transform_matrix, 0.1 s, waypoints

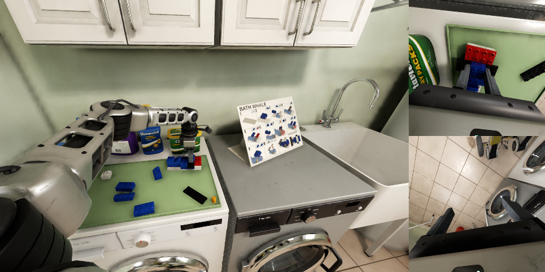R 278 -292 1087, 0 0 -100, 0 100 0, 110. L 535 437 909, 0 0 -100, -79 -61 0, 30. Base. Head 36 29. Camera 113 53 1331, 71 52 -48, 59 -81 0
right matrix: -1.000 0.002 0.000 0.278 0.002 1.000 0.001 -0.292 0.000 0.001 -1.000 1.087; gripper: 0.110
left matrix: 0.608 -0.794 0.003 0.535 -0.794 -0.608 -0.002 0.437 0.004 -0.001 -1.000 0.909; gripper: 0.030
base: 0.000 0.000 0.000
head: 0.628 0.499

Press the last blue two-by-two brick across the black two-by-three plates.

right matrix: -1.000 0.002 0.000 0.279 0.002 1.000 0.000 -0.292 0.000 0.000 -1.000 1.087
left matrix: 0.614 -0.789 -0.001 0.534 -0.789 -0.614 -0.002 0.437 0.001 0.002 -1.000 0.908; gripper: 0.040
head: 0.613 0.503
